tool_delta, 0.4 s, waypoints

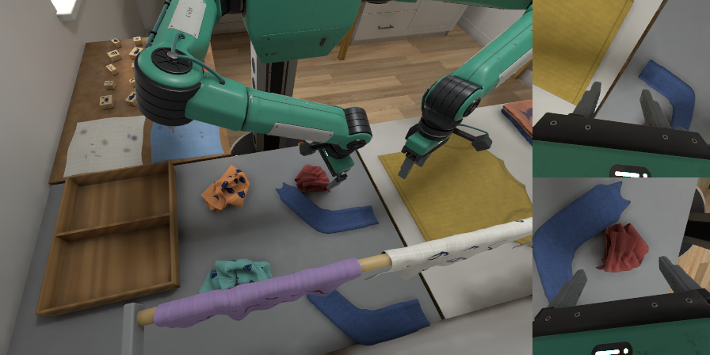R 180 602 407, -8 98 17, -40 -19 90, 110. L 404 537 369, 9 99 -14, -83 0 -56, 60. Base. Camera 719, 2 85 52, 100 -3 0

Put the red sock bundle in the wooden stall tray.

R474489530497496519500 L500500500
